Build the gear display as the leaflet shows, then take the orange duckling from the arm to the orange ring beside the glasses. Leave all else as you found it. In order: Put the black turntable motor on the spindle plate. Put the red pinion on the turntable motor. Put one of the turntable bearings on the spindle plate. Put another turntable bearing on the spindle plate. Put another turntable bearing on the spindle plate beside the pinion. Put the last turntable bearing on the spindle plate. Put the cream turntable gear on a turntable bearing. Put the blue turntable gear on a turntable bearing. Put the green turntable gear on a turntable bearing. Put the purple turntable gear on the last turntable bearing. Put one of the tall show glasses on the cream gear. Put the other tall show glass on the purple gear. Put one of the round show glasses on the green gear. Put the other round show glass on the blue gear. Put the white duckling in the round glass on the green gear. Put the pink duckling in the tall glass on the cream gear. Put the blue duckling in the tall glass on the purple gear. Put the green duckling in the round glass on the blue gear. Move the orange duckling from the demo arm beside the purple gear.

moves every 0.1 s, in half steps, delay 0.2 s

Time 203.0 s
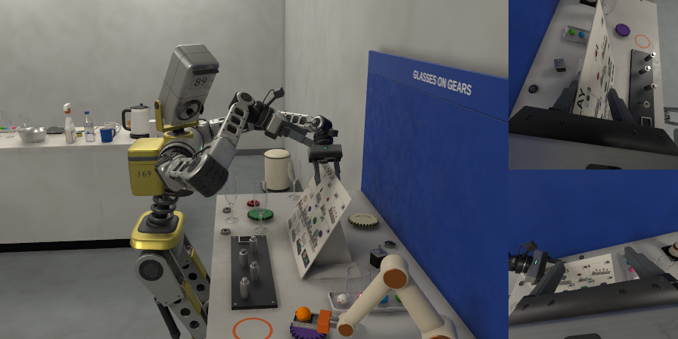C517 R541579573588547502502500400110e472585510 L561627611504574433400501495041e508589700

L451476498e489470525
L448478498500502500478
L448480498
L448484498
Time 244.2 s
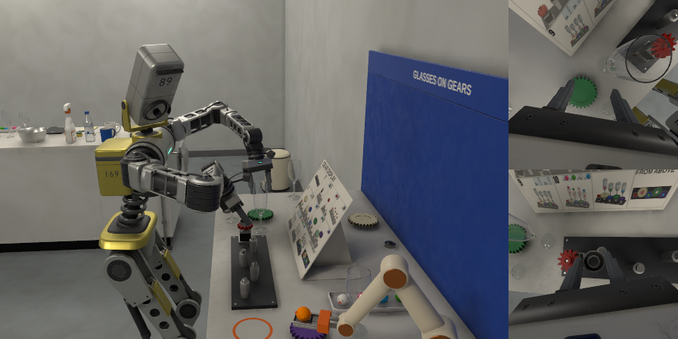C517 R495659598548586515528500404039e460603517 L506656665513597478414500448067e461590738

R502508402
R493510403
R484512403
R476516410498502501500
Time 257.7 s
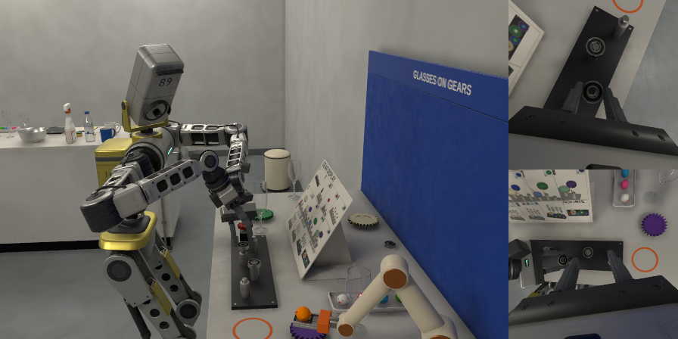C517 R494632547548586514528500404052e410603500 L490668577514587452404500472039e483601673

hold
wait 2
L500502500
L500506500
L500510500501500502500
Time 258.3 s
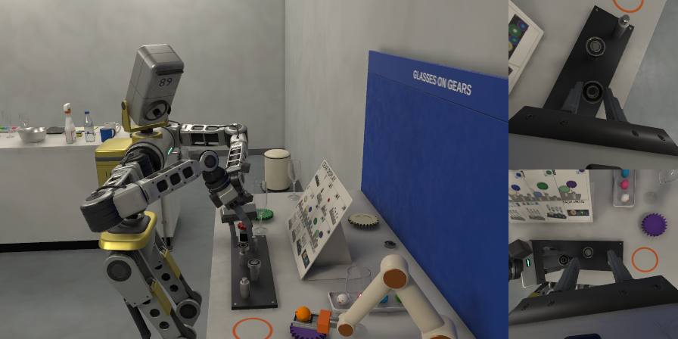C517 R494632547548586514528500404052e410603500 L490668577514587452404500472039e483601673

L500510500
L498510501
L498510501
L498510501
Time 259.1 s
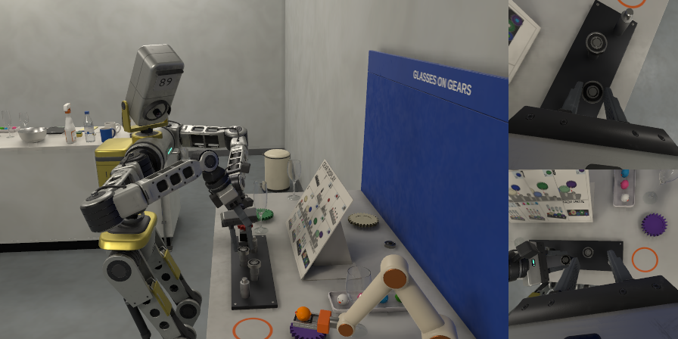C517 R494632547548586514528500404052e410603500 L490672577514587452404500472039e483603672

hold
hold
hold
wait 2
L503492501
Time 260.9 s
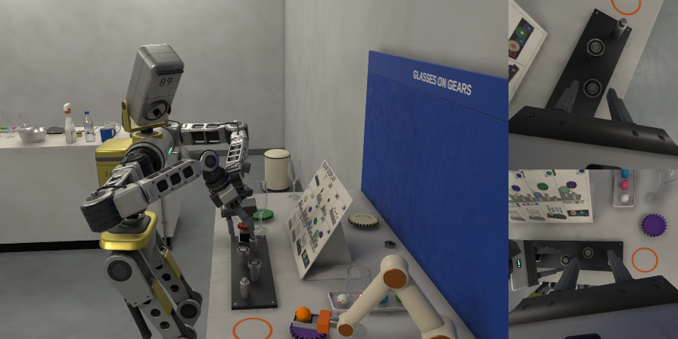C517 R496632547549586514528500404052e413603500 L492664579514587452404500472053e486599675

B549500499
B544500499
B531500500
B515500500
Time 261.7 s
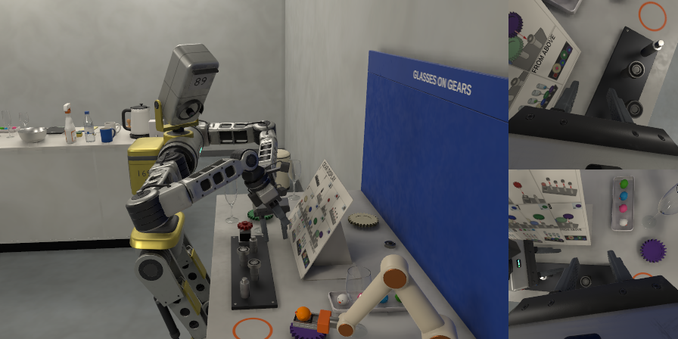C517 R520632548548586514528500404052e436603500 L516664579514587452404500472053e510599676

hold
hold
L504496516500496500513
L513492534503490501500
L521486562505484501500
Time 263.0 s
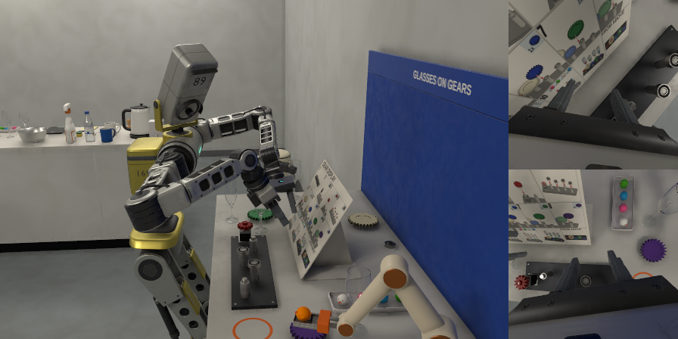C517 R520632548548586514528500404052e436603500 L529656617526590466420500441066e506588708

L522486607505474504500
L520490608505474504500
L519494606505472504500e457494566
L524498606505472504500e456496560
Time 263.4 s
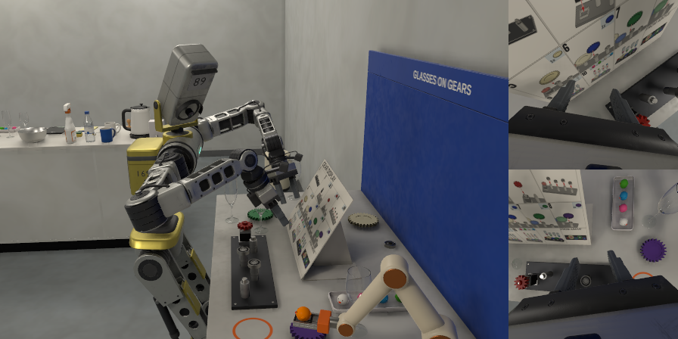C517 R520632548548586514528500404052e436603500 L534652641529592474434499425066e498587725

L528500606505472504500e457504554
L535508602503474505500e461510548
L544512597502474503500e471512533
L552516595504474502500e479512524
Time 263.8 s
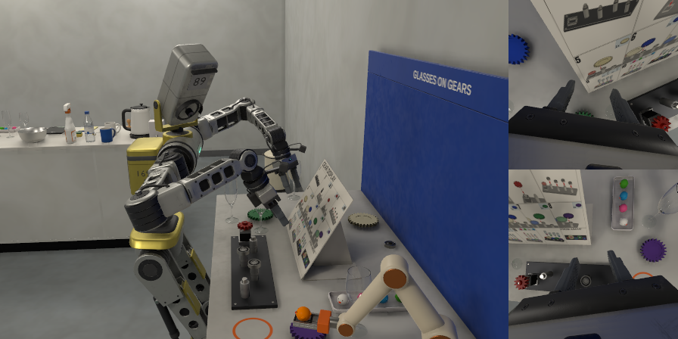C517 R520632548548586514528500404052e436603500 L539652664530594483451500413066e488587737

L557520592503474505500e489512513
L561524587502474503500
L564528583502476503500
L566528582502476503500
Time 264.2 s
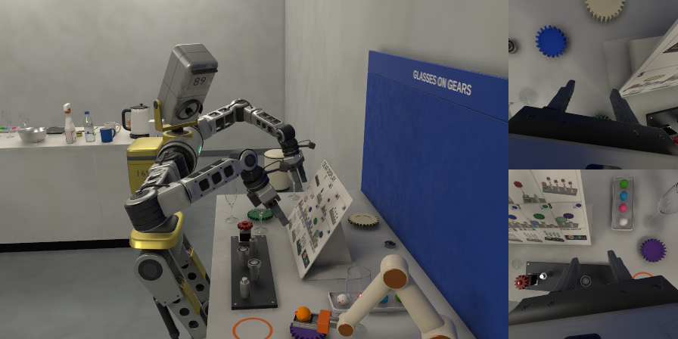C517 R520632548548586514528500404052e436603500 L551656685530595490469499405066e485590741

R501500502 L565528581502474503500
L561528583501474502500
R500500500 L558530585501476502500
L554534587501476502500
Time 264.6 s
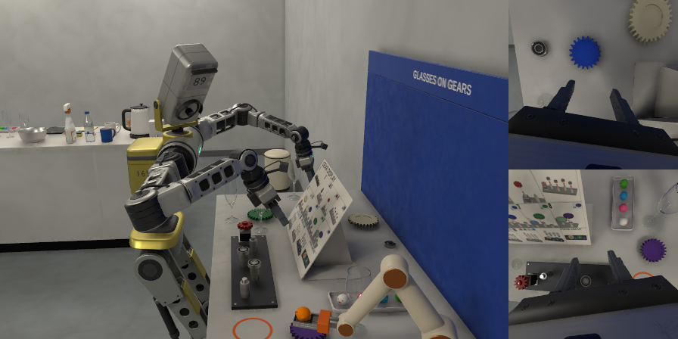C517 R520632548548586514528500404052e436603500 L565662703528596496488500401066e488595739

L550536587501476502500
L543536586500476500500
L535532581500478500500
L524526562500484500500
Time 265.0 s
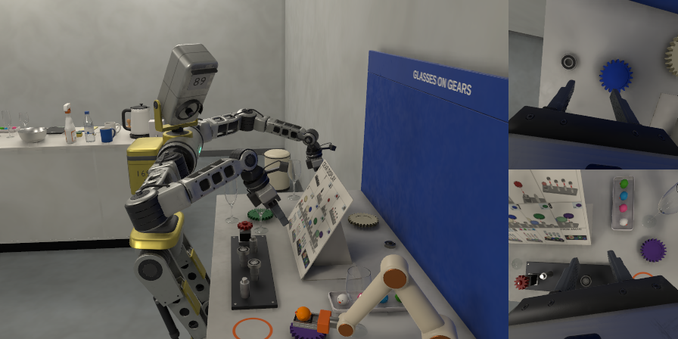C517 R520632548548586514528500404052e436603500 L576670723526597502506500400066e493601734

L516516539502490499500
L508508518502494499500
hold
hold
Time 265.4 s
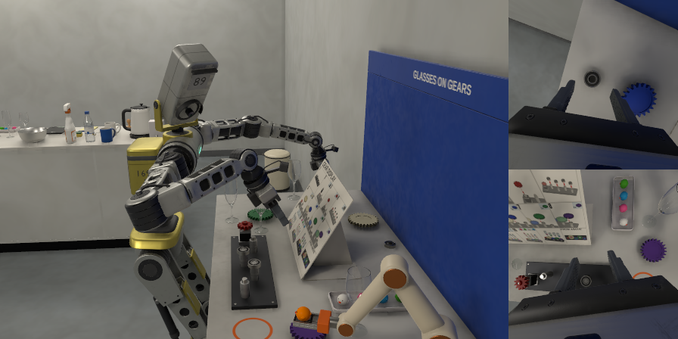C517 R520632548548586514528500404052e436603500 L580675735525597504517500402066e496606730

hold
hold
L503508501
L506520499
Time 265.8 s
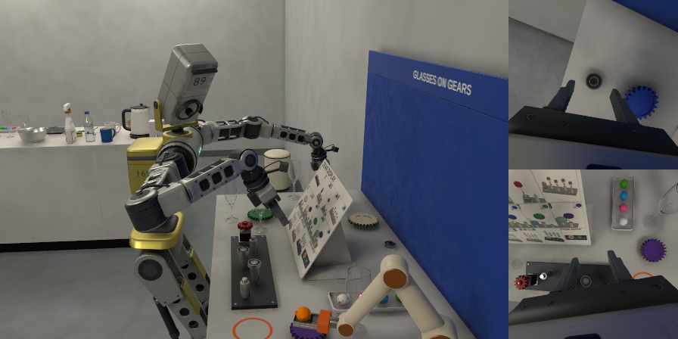C517 R520632548548586514528500404052e436603500 L581675735525597505518500402066e496606730

L510534497
L512542498
L511542499
L507534500
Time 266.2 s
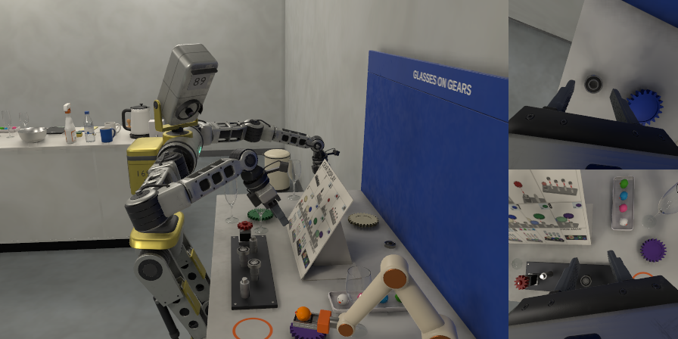C517 R520632548548586514528500404052e436603500 L582681735525597505518500402066e499610725

L503522501
L500512500
L500506500
hold
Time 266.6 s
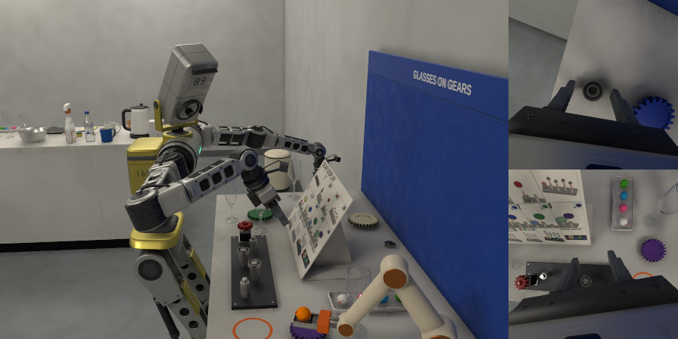C517 R520632548548586514528500404052e436603500 L583687735525597505518500402066e501614721

hold
L500500500500500500460
L500500500500500500460
L500500500500500500460
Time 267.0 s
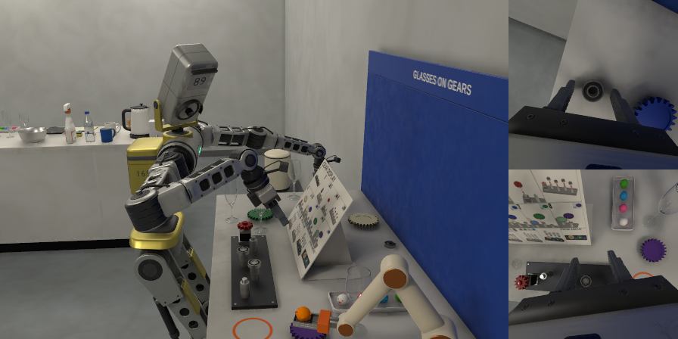C517 R520632548548586514528500404052e436603500 L583687735525597505518500402044e501615721

L501500502500500500490
L501500502500500500490
L500500500500500500490
hold
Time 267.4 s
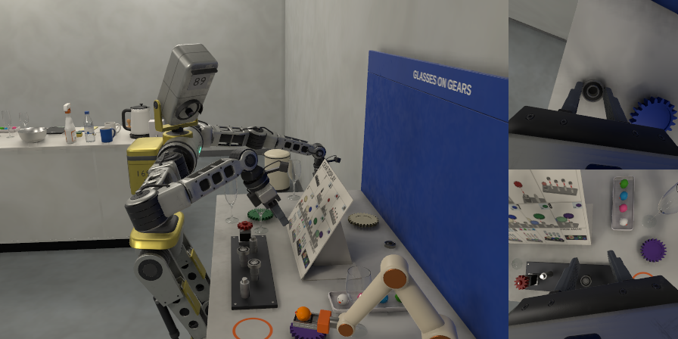C517 R520632548548586514528500404052e436603500 L583687735525597505518500402039e501615720

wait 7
L497488499
L497476495
L490464478
L479458459500502500500
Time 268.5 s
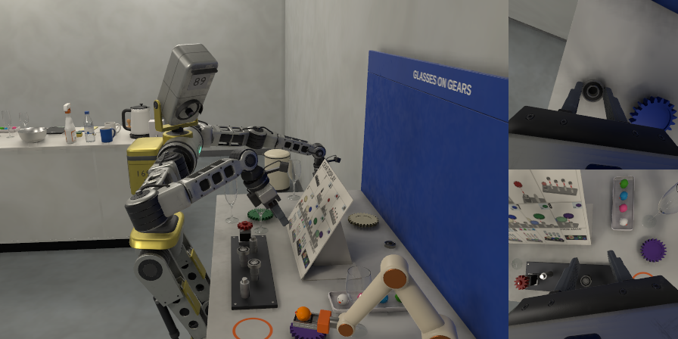C517 R520632548548586514528500404052e436603500 L583685735525597505518500402039e500613723

R498500501 L469456437500504500500e476446543
L461460421498506501500e478448534
L454464411498506501500
L451466410498506501500
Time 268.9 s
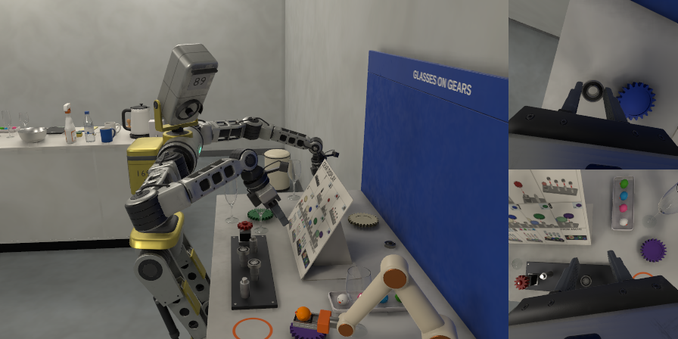C517 R520632548548586514528500404052e436602500 L578677724526596504516500401039e495602732

L446466413501508502500
L442464418501508502500
L436464421498506501500
L433464423498506501500
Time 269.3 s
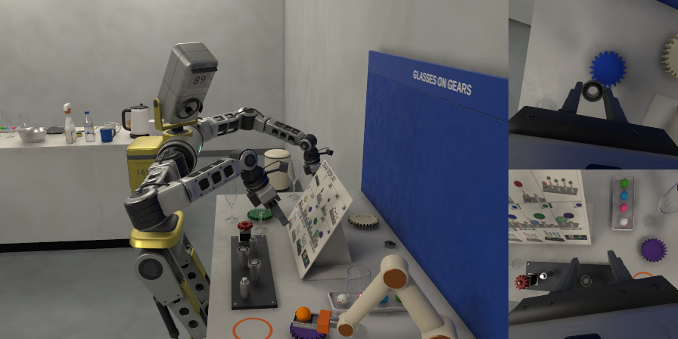C517 R520632548548586514528500404052e436602500 L567669705526596503511501401039e491595736

L431464424e493468500
L432466426501506502500
L431468424501506502500
L435468419498506501500
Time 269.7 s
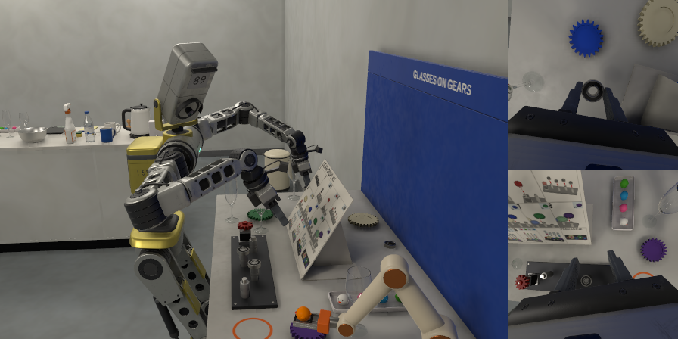C517 R520632548548586514528500404052e436603500 L552661688526596502507500400039e489588737

L441472414498506501500
L447476411501506502500
L453480405501506502500e534474443
L458482402498506501500e536472433
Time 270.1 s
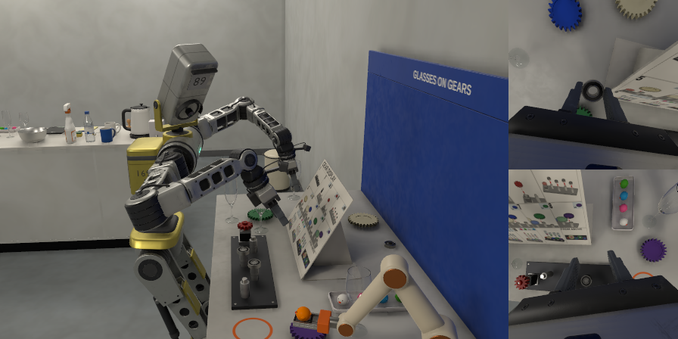C517 R520632548548586514528500404052e436603500 L538655670526596501503500400039e493584731

L458486402498506501500
L458490402500506500500
L456496403500506500500
L453500405498506501500
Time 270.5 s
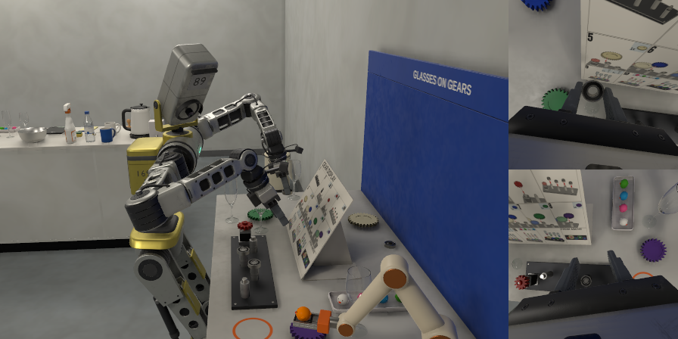C517 R520632548548586514528500404052e436603500 L529651649526597500498500400039e501579715

L446506409
L441510414500504500500
L435516419500506500500
L428522423500506500500e507504411
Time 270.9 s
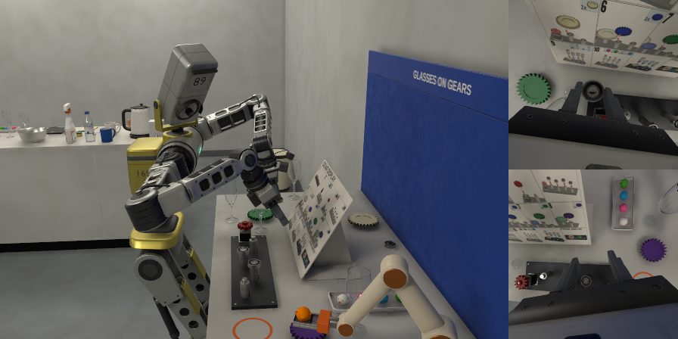C517 R520632548548586514528500404052e436603500 L518652629526597499495500400039e506578696

L427528429498506501500e500506412
L427534433498506501500
L428540442500506500500
L434542453499506498500
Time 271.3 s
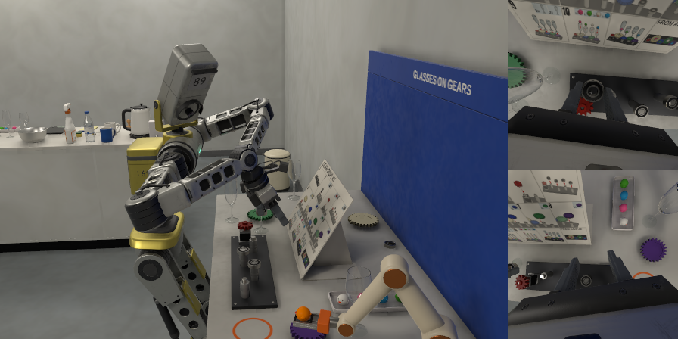C517 R520632548548586514528500404052e436603500 L502657612525597498490500400039e507580676

L450536469
L468526481498502501500
L485514490
hold
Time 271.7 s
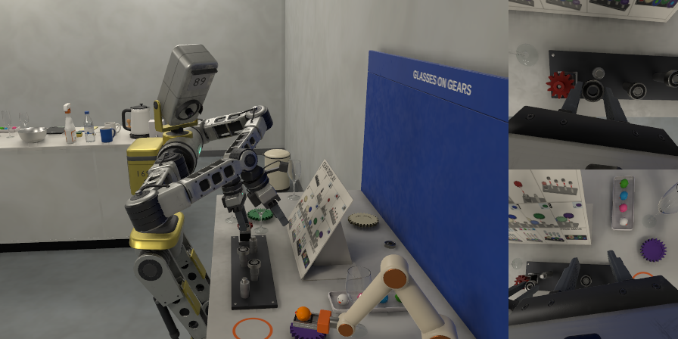C517 R520632548548586514528500404052e436603500 L489665603526596497487500401039e505585664

hold
hold
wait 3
L509500499
L518500499
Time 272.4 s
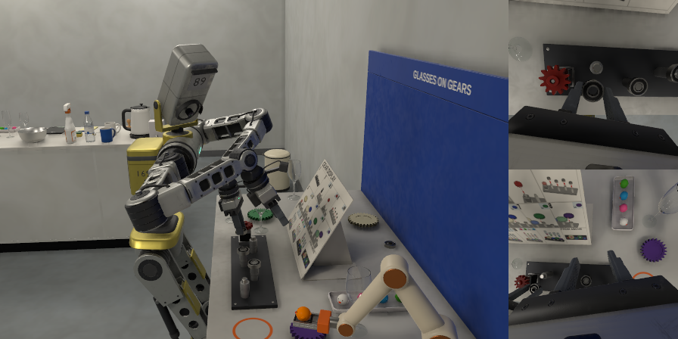C517 R520632548548586514528500404052e436603500 L488667602526597496487500401039e505585663

L530502496
L538502494502500499500
L535504494
L528508496
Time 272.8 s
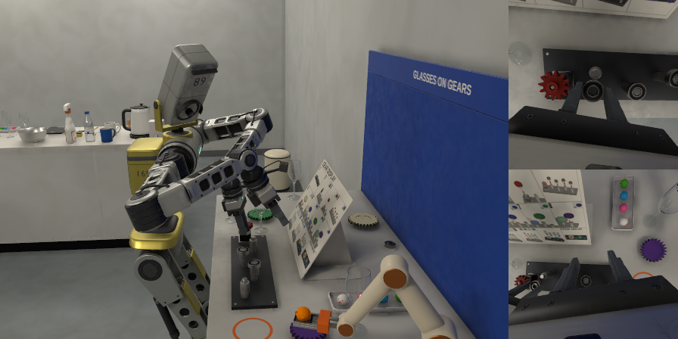C517 R520632548548586514528500404052e436603500 L493667601526597496487500401039e506586665

L515508498
L506506499
hold
hold
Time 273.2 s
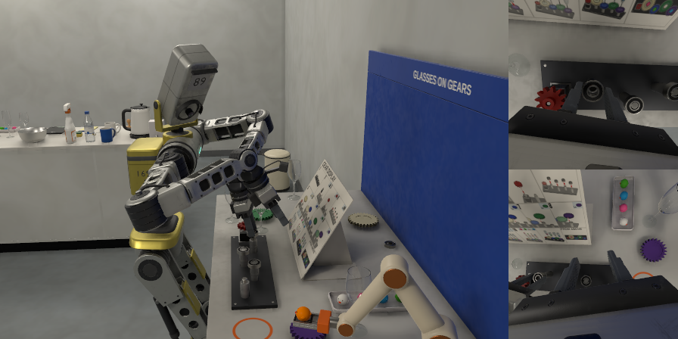C517 R520632548548586514528500404052e436603500 L498668601526597497487500401039e506587665

L500500500
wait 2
L500502500
L500504500501500502500
L500506500
L500508500
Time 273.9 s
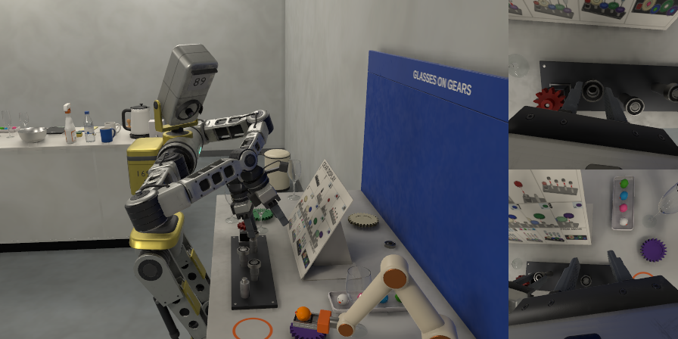C517 R520632548548586514528500404052e436603500 L499669601526597497487501401039e506588665

L500510500
L500510500
L500510500
L500510500
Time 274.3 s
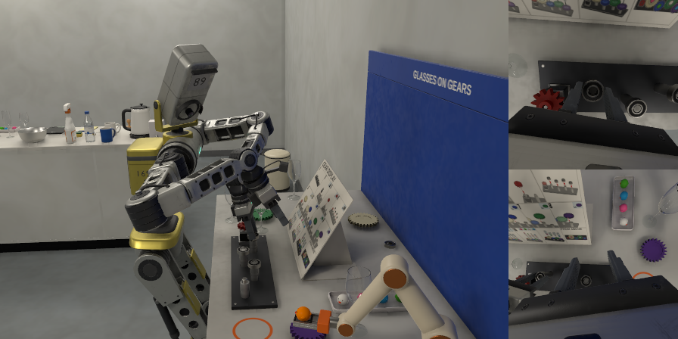C517 R520632548548586514528500404052e436603500 L499671601525597497487501401039e506589664

L500508500
hold
hold
L498502501500500500514
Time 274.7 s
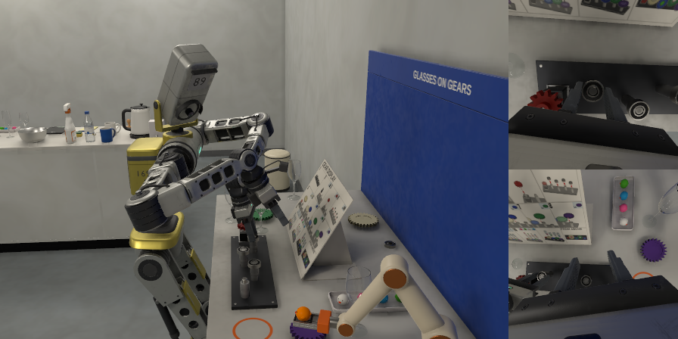C517 R520632548548586514528500404052e436603500 L499673601525597497487501401039e506590664

L498502501500500500513
L500502500
hold
hold
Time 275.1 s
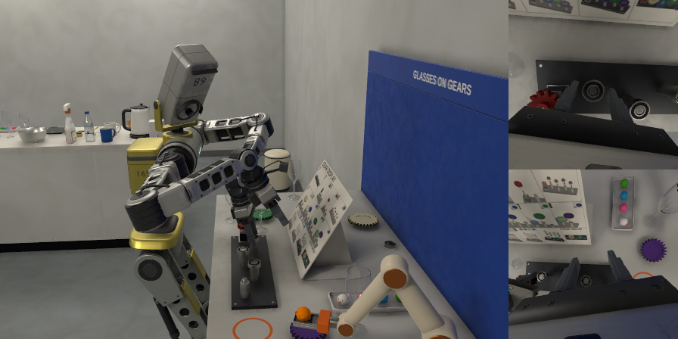C517 R520632548548586514528500404052e436603500 L498673601525597497487501401052e506590664

hold
L500490500
L499478503
L503462510498502501500
L514452520
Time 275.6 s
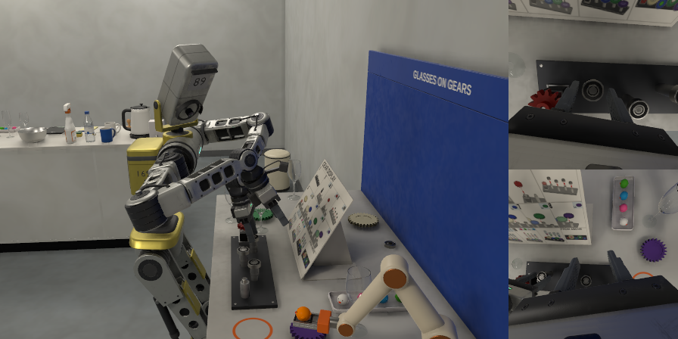C517 R520632548548586514528500404052e436603500 L498671601525597497487501401052e506589665

L529452539
L542454554
L549456566
L554456570e497470587
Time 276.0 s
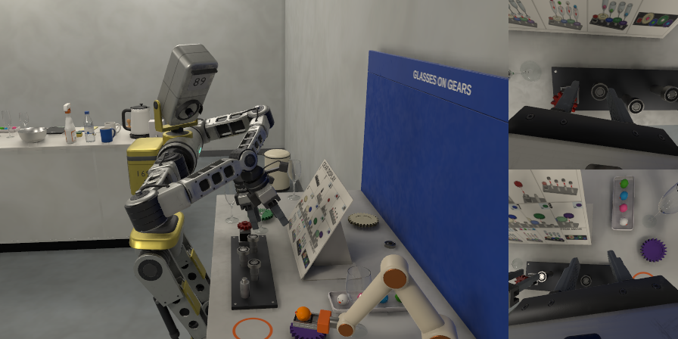C517 R520632548548586514528500404052e436603500 L504660609525597496486500401052e507582677

L555458572
L554460575
L549462578
L546462580
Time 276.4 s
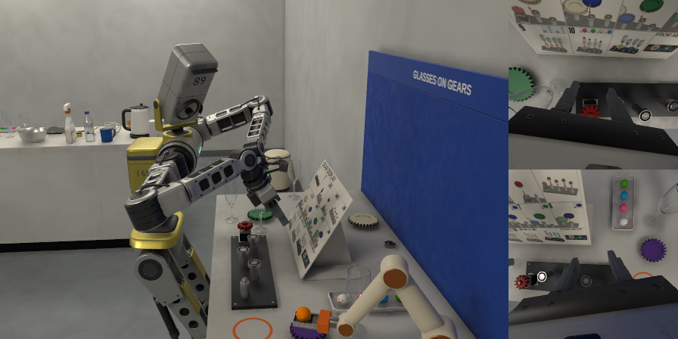C517 R520632548548586514528500404052e436603500 L516651625525597496486499401052e506577696

L541464583
L538464587
L535464589
L534464587e457494573
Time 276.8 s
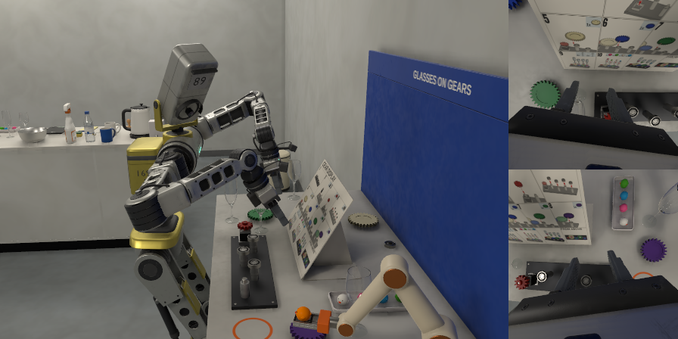C517 R520632548548586514528500404052e436603500 L525643643525597496486499401052e499576715

L532468583
L529470578
L522478559
L515484538
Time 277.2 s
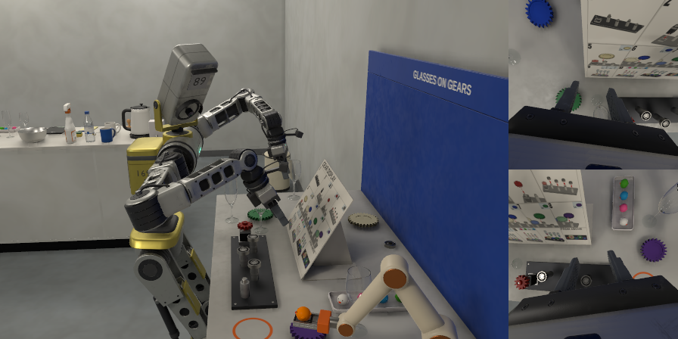C517 R520632548548586514528500404052e436603500 L532635662525597496486499401052e490576730

L507492517
hold
L500500500
hold
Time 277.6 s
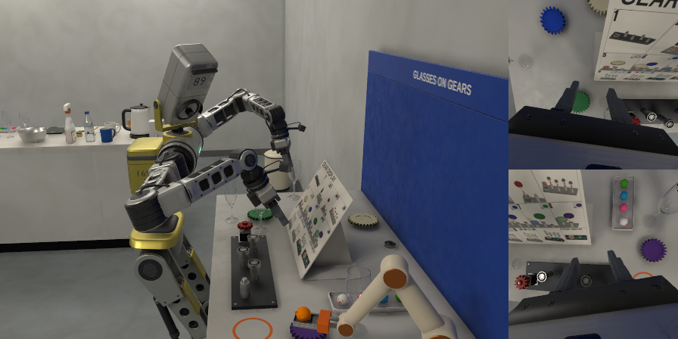C517 R520632548548586514528500404052e436603500 L534633667525597496486500401052e488577733

L500502500
R500510500e500510500 L500510500e498506501
R500526500e500526500 L500526500e498522501
R500540500e500538500 L500540500e500538500
R502550499e498542501 L500550500e501546502
R500550500e497540499 L500550500e501544502
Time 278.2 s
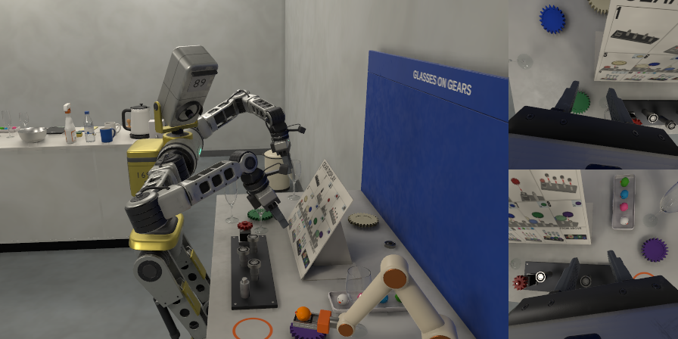C517 R520636548548586514528500404052e436608500 L534637667525597496486500401052e488581733

R500540500e500538500 L500540500e500538500
R500534500e500538500 L500534500e498536501
R500534500e502538499 L500534500e498538501
R500528500e504540500 L500528500e497536499
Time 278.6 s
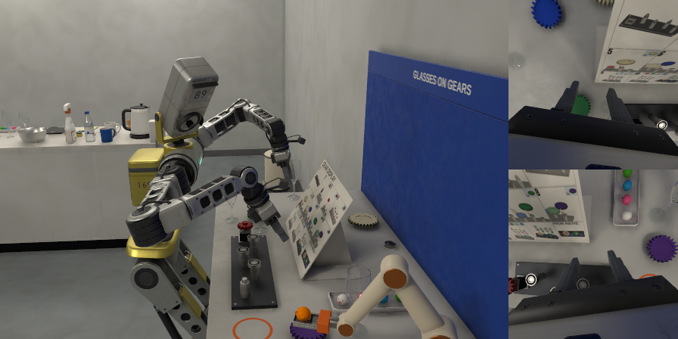C517 R520646548548586514528500404052e436616500 L534647667525597496486500401052e488590733

R500514500 L500514500
hold
hold
L500502500
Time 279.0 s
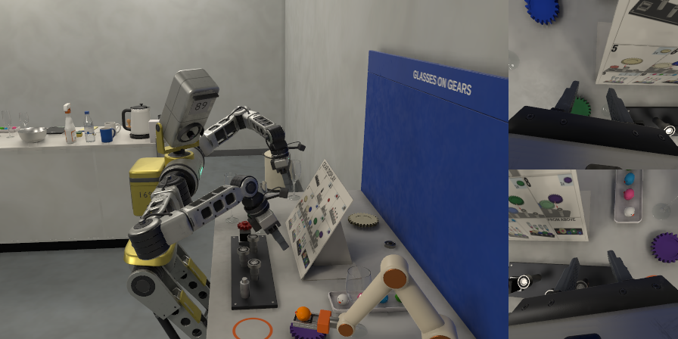C517 R520651548548586514528500404052e436621500 L534652667525597496486500401052e487595733

hold
R500502500 L501500497499500498508
R500508500 L503494494499504498500
R500516500 L508488486500510496500
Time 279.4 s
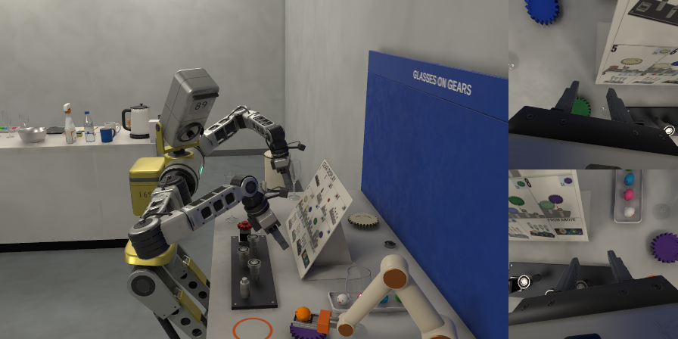C517 R520651548548586514528500404052e436621500 L534652667525597496486500401052e487595733

R499518498 L515478473500518493500
R499516498 L519470464499526491500
R500510500 L523466459497530490500
L525464456496532489500
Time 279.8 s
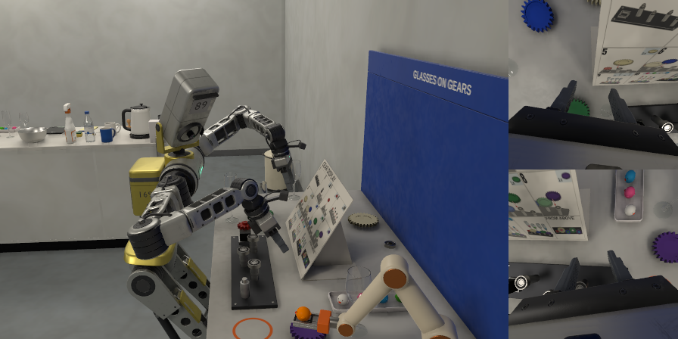C517 R520654548548586514528500404052e435622500 L536648662528596493476500403060e489594730

L524462454494532490500
L523462455494532490500
L524464457494532490500
L524464454494532490500
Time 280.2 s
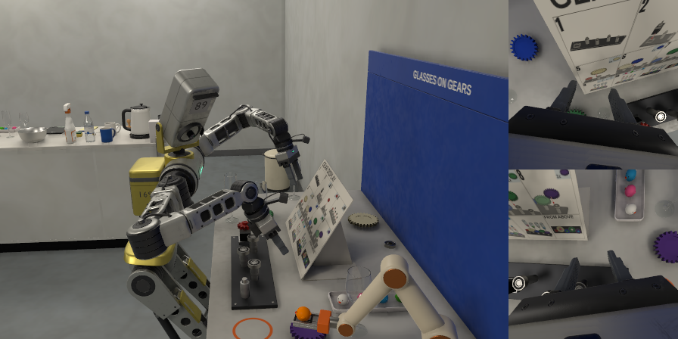C517 R520655548548586514528500404052e435622500 L541640653533593482453500412060e492593726

L523462455492532491500
L522462453492532491500
L522462453493532492500
L522462453492532493500
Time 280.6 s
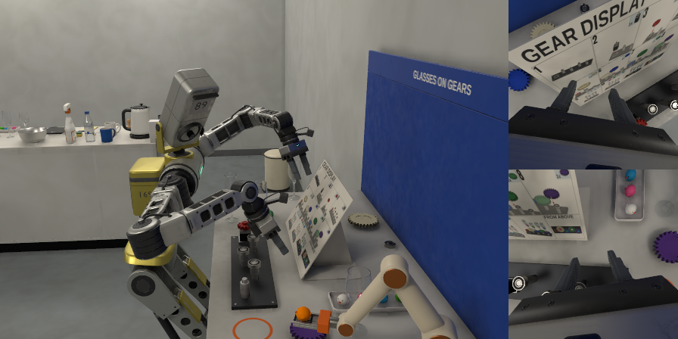C517 R520655548548586514528500404052e435622500 L547632643534589470433500426060e495593722

L523464455489532493500
L523466455489532493500
L523466455492532493500
L522466453490532494500
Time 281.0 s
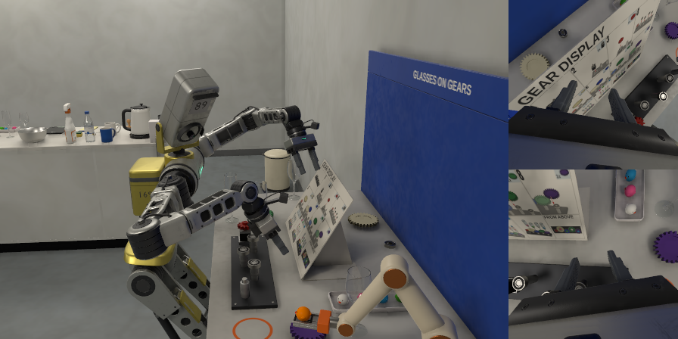C517 R520655548548586514528500404052e435622500 L551624633529585456417500444060e499595715

L524470454490532494500
L528476456490532494500
L530482455489532497500
L532486456489532497500
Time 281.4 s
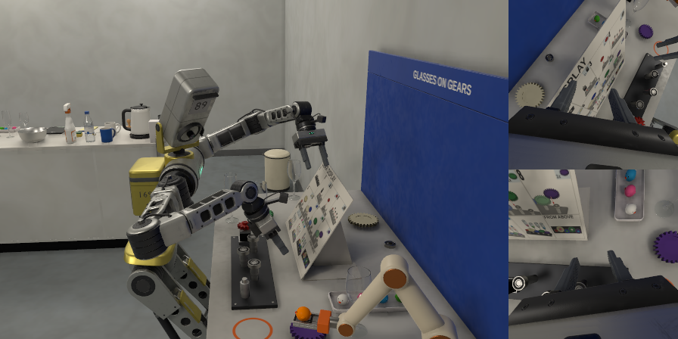C517 R520655548548586514528500404052e435622500 L557617622520580444406500467060e504597705

L531496462489528497500
L526508469492524498500
L519514480495516499500
L510514490
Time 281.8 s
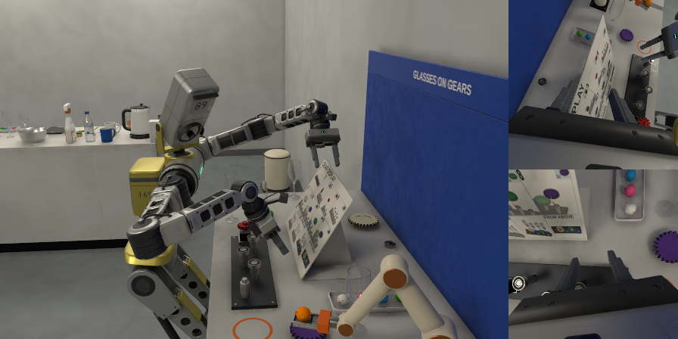C517 R520655548548586514528500404052e435622500 L563615613507575435401500489060e508600690

L503510498
L500504500500500500500
hold
hold
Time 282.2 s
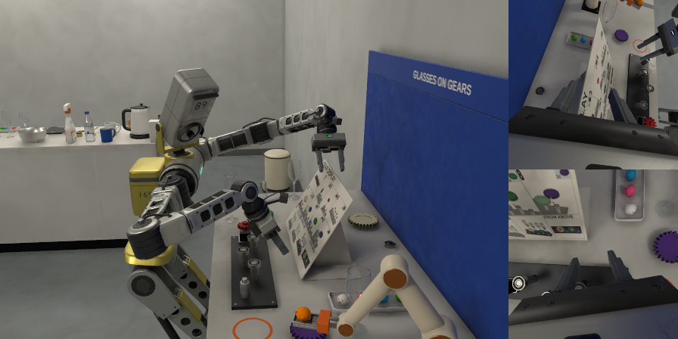C517 R520655548548586514528500404052e435622500 L565617611504574433400500494060e508602688

hold
L499508503
L500518507
L499532510500502500500
